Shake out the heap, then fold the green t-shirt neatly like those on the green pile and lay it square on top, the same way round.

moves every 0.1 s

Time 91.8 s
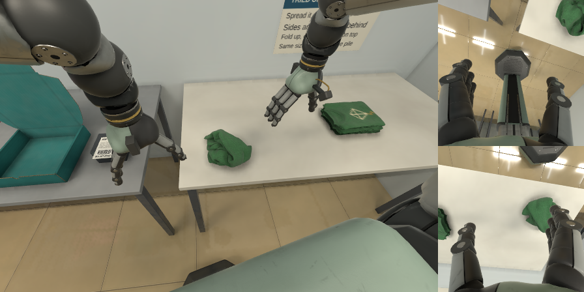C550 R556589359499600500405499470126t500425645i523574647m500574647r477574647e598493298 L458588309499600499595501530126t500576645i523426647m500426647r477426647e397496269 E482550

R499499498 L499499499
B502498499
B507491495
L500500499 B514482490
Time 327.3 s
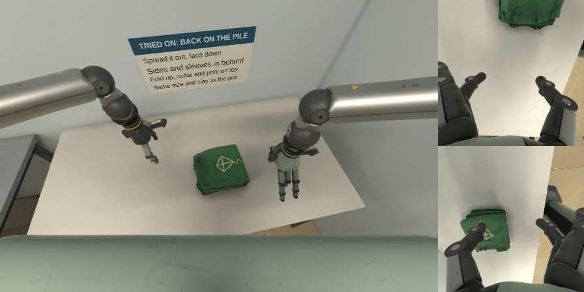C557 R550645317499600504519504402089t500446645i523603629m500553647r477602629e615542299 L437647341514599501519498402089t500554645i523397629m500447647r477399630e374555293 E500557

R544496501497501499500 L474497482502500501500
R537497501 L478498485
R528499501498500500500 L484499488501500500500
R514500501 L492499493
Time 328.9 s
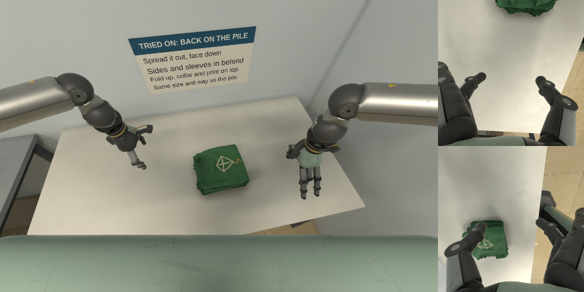C557 R567644318500600500518500402089t500446645i523603629m500553647r477602629e626542286 L427646335514599503519500402089t500555645i523397629m500447647r477399630e366555283 E500557

hold
hold
hold
hold
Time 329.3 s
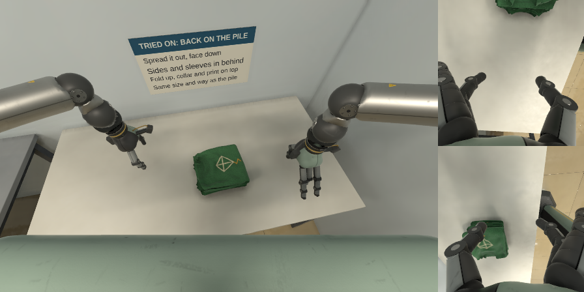C557 R567644318500600500518500402089t500446645i523603629m500553647r477602629e626542287 L427646335514599503519500402089t500555645i523397629m500447647r477399630e366555283 E500557

done
